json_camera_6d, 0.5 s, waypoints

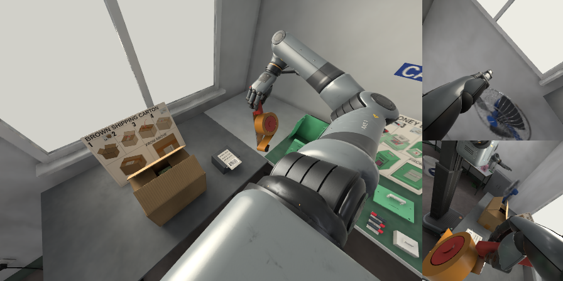R 212 -157 639, 0 67 74, -82 43 -38, 16, tips 17 30 123, 25 63 124, 6 62 124, -13 56 119. L -538 407 118, -53 24 81, 63 75 19, 28, tips 58 -103 74, 33 -143 96, 6 -153 101, -22 -144 97. Base. Head -45 48. Camera 713, 0 -67 -74
{"right": {"position": [0.212, -0.157, 0.639], "rotation": [0.574, 0.608, -0.548, -0.819, 0.428, -0.382], "gripper": 0.016, "thumb": [0.017, 0.030, 0.123], "index": [0.025, 0.063, 0.124], "middle": [0.006, 0.062, 0.124], "ring": [-0.013, 0.056, 0.119]}, "left": {"position": [-0.538, 0.407, 0.118], "rotation": [0.567, -0.611, 0.552, 0.630, 0.754, 0.186], "gripper": 0.028, "thumb": [0.058, -0.103, 0.074], "index": [0.033, -0.143, 0.096], "middle": [0.006, -0.153, 0.101], "ring": [-0.022, -0.144, 0.097]}, "base": [0.000, 0.000, 0.000], "head": [-0.784, 0.837]}

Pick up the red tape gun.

{"right": {"position": [0.205, -0.161, 0.641], "rotation": [0.581, 0.595, -0.555, -0.814, 0.440, -0.380], "gripper": 0.001, "thumb": [0.022, 0.066, 0.106], "index": [0.023, 0.043, 0.116], "middle": [0.006, 0.051, 0.120], "ring": [-0.013, 0.054, 0.119]}, "left": {"position": [-0.541, 0.407, 0.119], "rotation": [0.568, -0.611, 0.552, 0.632, 0.753, 0.182], "gripper": 0.028, "thumb": [0.058, -0.103, 0.074], "index": [0.033, -0.142, 0.097], "middle": [0.006, -0.153, 0.101], "ring": [-0.022, -0.144, 0.097]}, "base": [-0.070, -0.005, 0.138], "head": [-0.783, 0.837]}
